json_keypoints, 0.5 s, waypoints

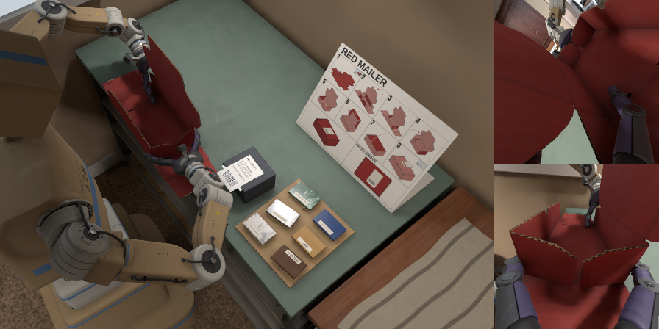R 376 65 795, -2 97 -24, 100 3 1, 126, tips 0 -82 140, 0 85 139. L 447 252 823, -3 -95 -32, -62 27 -74, 67, tips 0 60 150, 0 -23 148. Base. Camera 127 -764 1985, 29 45 -84, 84 -54 0
{"right": {"points": [378.8, -51.5, 823.9, 303.1, 63.0, 794.3, 449.1, 66.9, 796.4], "thumb": [0.0, -82.0, 140.4], "index": [0.0, 84.7, 138.6]}, "left": {"points": [450.0, 365.3, 861.7, 420.0, 263.4, 791.2, 473.7, 240.2, 854.9], "thumb": [0.0, 60.0, 149.7], "index": [0.0, -23.2, 148.0]}, "base": [0.0, 0.0, 0.000]}

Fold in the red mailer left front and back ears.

{"right": {"points": [378.9, -51.7, 823.3, 304.9, 64.2, 794.9, 451.0, 65.4, 794.3], "thumb": [0.0, -46.0, 149.4], "index": [0.0, 40.0, 149.5]}, "left": {"points": [448.2, 366.5, 855.9, 409.6, 268.7, 773.8, 482.0, 237.6, 859.5], "thumb": [0.0, 89.7, 136.4], "index": [0.0, -21.9, 147.9]}, "base": [-0.1, 0.1, 0.000]}
